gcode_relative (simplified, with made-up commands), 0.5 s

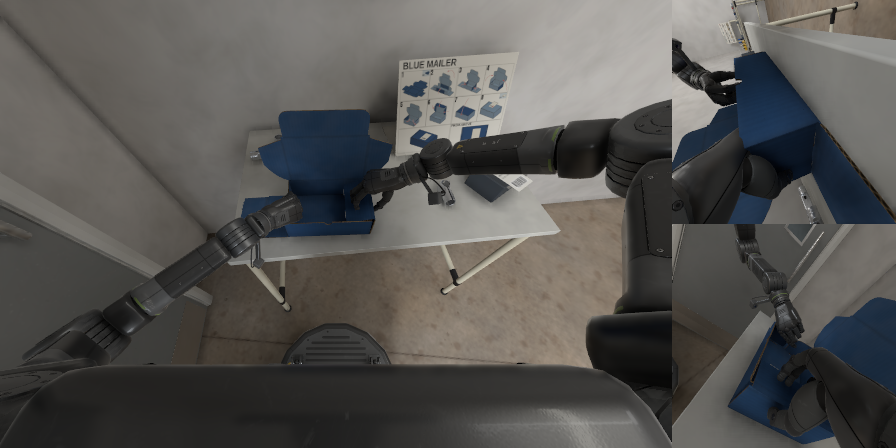R 473 -87 73, 0 27 -96, 2 96 27, 38, tips 16 19 124, 23 71 125, 6 72 125, -10 41 63, -22 39 58. L 508 139 47, 89 13 -43, -13 99 2, 0, tips 13 -40 123, 17 -52 125, 7 -45 62, -10 -43 56, -22 -41 51. Base. Head 0 55. Camera 81 -1 588, 54 0 -84, 0 -100 0

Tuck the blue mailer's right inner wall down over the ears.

T1 G91 G1 X2.5 Y-1.3 Z-10.4 A-5.2 B-5.7 C0.3 S21.8
T1 M100 (middle) 0.0 -2.0 0.2
T1 M100 (ring) 0.0 -0.2 -1.0
T1 M100 (little) -0.2 1.0 -0.9
T2 G91 G1 X-0.4 Y0.2 Z0.2 A0.0 B0.0 C0.0 S0.4
T2 M100 (thumb) 1.4 -0.8 0.8
